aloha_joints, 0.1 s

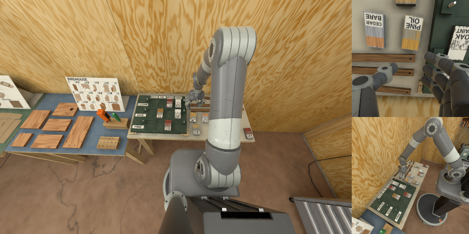R joints -3 39 -1 110 -8 36 -98, 573 16 98, 0 0 -100, 2 100 0, 54, tips 0 -40 176, 30 38 178, 0 37 178, -30 38 178. Torso joints 866. Base. Camera 7 158 878, 50 1 -87, 1 -100 0
[-0.046, 0.673, -0.020, 1.917, -0.138, 0.635, -1.702, 0.35, 0.000, -0.040, 0.176, 0.030, 0.038, 0.178, 0.000, 0.037, 0.178, -0.030, 0.038, 0.178, 0.866, 0.000, 0.000, 0.000]

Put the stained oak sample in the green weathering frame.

[0.049, 0.643, -0.018, 1.982, -0.133, 0.604, -1.796, 0.36, 0.000, -0.040, 0.176, 0.030, 0.038, 0.178, 0.000, 0.037, 0.178, -0.030, 0.037, 0.178, 0.867, 0.000, 0.000, 0.000]
